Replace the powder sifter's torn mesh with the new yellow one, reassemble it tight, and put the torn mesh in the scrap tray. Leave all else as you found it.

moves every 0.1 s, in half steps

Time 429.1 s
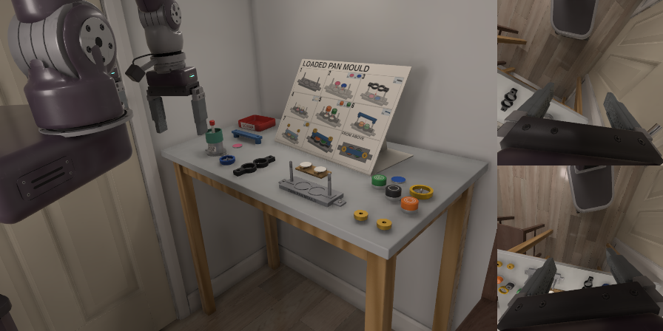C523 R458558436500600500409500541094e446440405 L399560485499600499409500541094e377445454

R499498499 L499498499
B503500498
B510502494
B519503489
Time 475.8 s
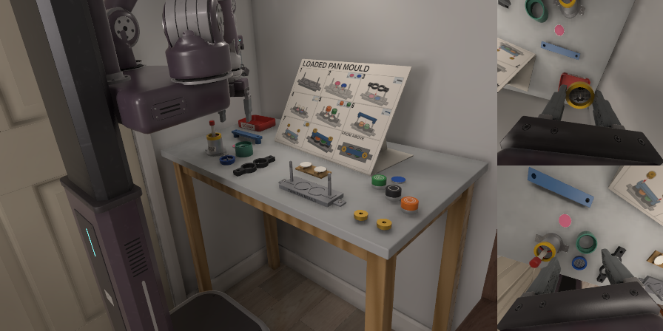C523 R483586534499600500595501468078e477466503 L479557591500600500426500567049e445451554

R528576486501524498500
R512564492501522498500
R504544495501520498500
R502524496501516498500
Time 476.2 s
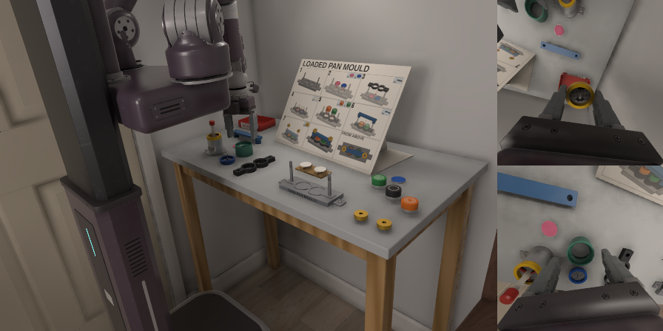C523 R485598534500600500589500454078e480476507 L479557591500600499426500567049e445451554

R500508496
R499502497
hold
hold
hold
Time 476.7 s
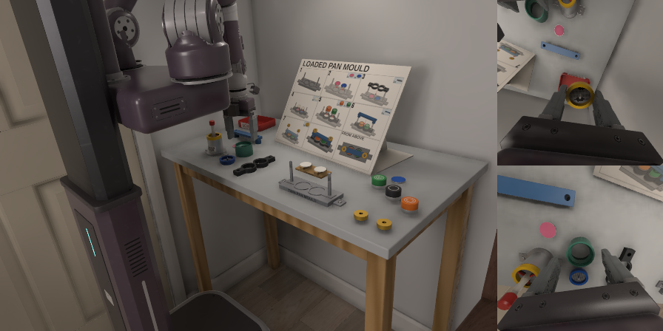C523 R485599533500600500588500452078e480478508 L479557591500600499426500567049e445451554

R499518497
R499538497
R500546496
R501544498
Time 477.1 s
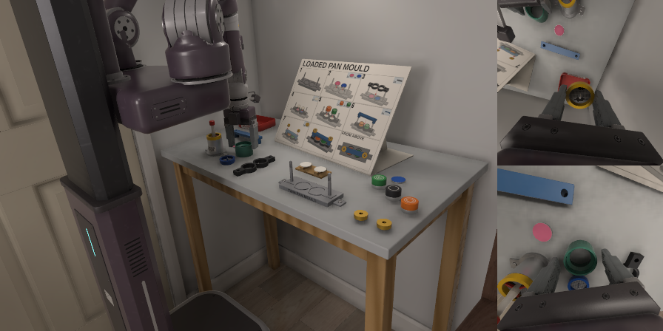C523 R485606533500600499588499452078e481484510 L479557591500600499426500567049e445451554

R501532498502500501500
R500518496
R499506497
hold
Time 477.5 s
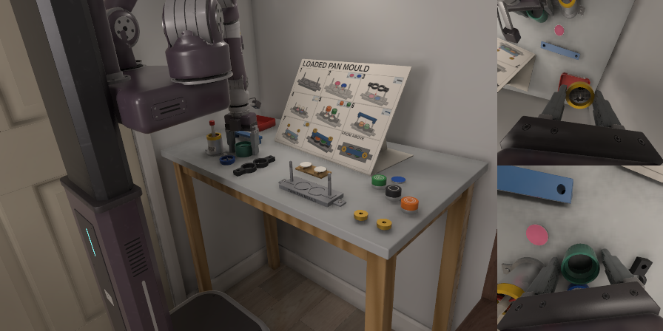C523 R485611533500600500588500452078e481488511 L479557591500600499426500567049e445451554

hold
hold
R501498498500500500469
hold
hold
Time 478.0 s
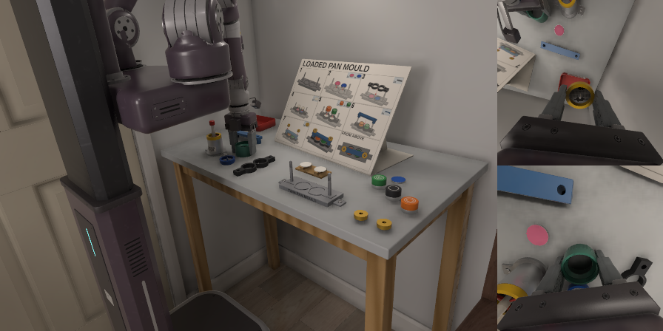C523 R485611534500600500588500452057e481488511 L479557591500600499426500567049e445451554

hold
R499486497
R499464497
R498434499500498500500
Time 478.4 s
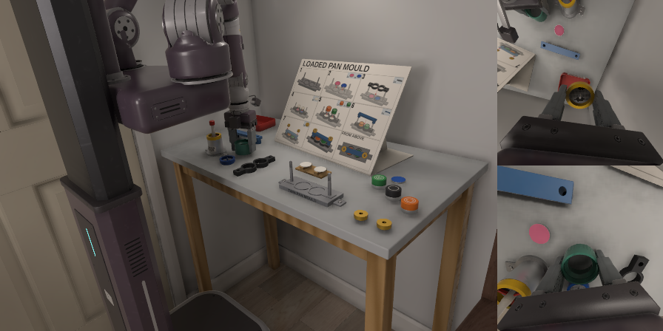C523 R485607534500600500588500452057e481485510 L479557591500600499426500567049e445451554

R496406500500492500500
R490388502500484500500
R480384506497478501500
R462400512497474501500
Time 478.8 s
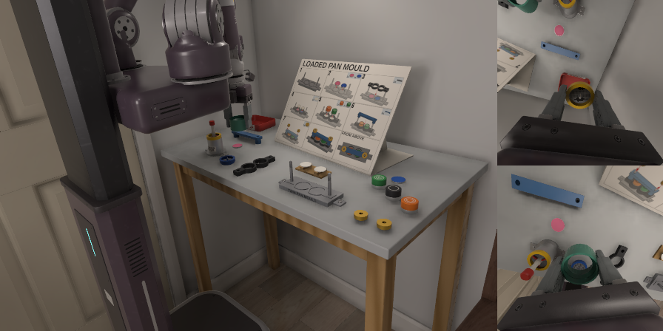C523 R483588534500600501591500459057e478466503 L479557591500600499426500567049e445451554

R443432520497474501500
R424466527497474501500
R410494534500474500500
R419522530502476501500
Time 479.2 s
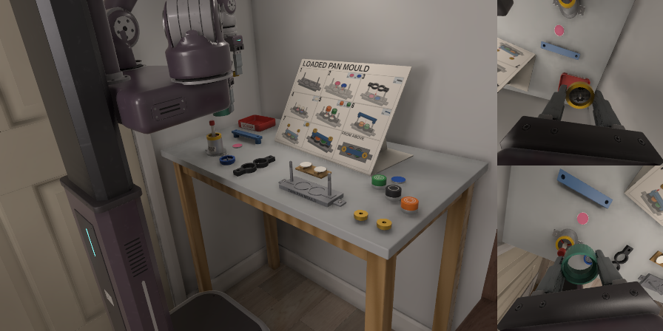C523 R470576539501600500597499478057e468462502 L479557591500600499426500567049e445451554

R449546517501480503500
R476558505501488503500
R494560499
R499548497
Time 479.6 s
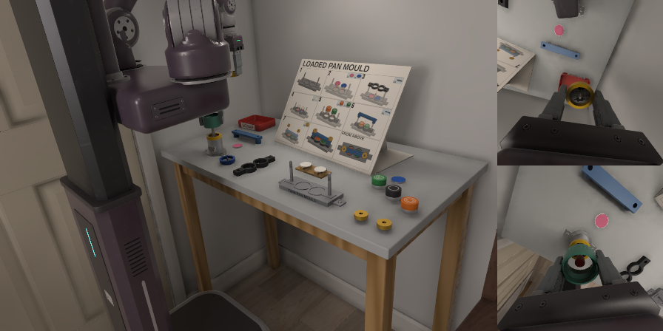C523 R461588543500600499599500489057e464472507 L479557591500600499426500567049e445451554

R500532496
R499516497
R499504497
hold
